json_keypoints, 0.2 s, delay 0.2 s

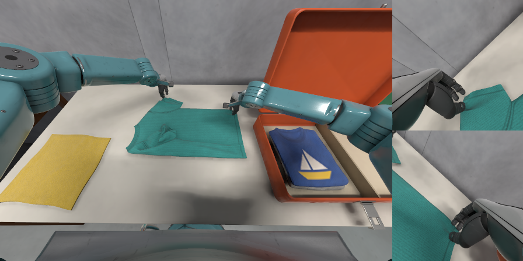R 617 -176 36, 6 0 -100, 100 -6 6, 15, tips 14 32 123, 22 63 127, 4 61 125. L 717 164 53, 6 1 -100, -100 0 -6, 13, tips 12 -32 122, 26 -61 128, 3 -60 126. Base. Head 0 54. Camera 174 0 491, 58 0 -81, 0 -100 0
{"right": {"points": [609.6, -176.5, 155.9, 599.7, -175.4, 35.0, 634.7, -177.5, 37.2], "thumb": [13.7, 32.0, 123.3], "index": [22.2, 63.1, 127.0], "middle": [4.0, 61.0, 125.2]}, "left": {"points": [710.0, 163.7, 172.8, 700.3, 164.6, 52.1, 733.7, 164.4, 54.0], "thumb": [11.6, -32.2, 122.3], "index": [25.9, -61.3, 128.2], "middle": [2.8, -60.0, 126.0]}, "base": [0.0, 0.0, 0.000], "head": [0.001, 0.951]}

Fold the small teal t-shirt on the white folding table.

{"right": {"points": [611.7, -175.5, 157.6, 596.0, -173.9, 36.5, 641.8, -177.1, 39.2], "thumb": [15.3, 24.8, 123.9], "index": [21.5, 68.4, 125.2], "middle": [3.9, 68.6, 125.3]}, "left": {"points": [711.5, 164.0, 169.5, 695.5, 164.8, 48.4, 741.7, 164.6, 51.1], "thumb": [13.8, -24.0, 123.9], "index": [22.5, -68.8, 126.3], "middle": [3.5, -69.0, 125.7]}, "head": [-0.001, 0.950]}
